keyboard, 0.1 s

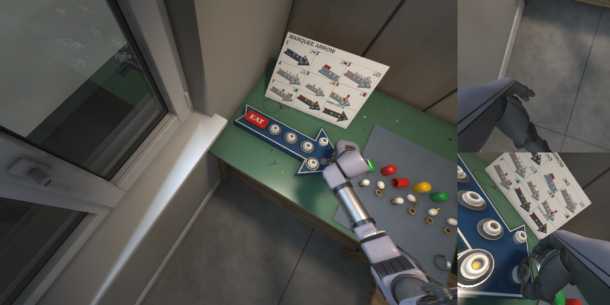R 444 845 305, 19 98 -6, 30 0 95, 48, tips 15 15 124, 23 77 125, 5 78 125, -12 43 56, -28 40 51. L -159 1073 -440, 30 61 -73, 20 -79 -58, 96, tips 15 12 123, 26 -105 124, 5 -106 125, -16 -106 122, -40 -102 103. Base. Camera 1733, 0 93 36, 100 0 0

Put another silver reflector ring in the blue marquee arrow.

R> f3 w1 x15
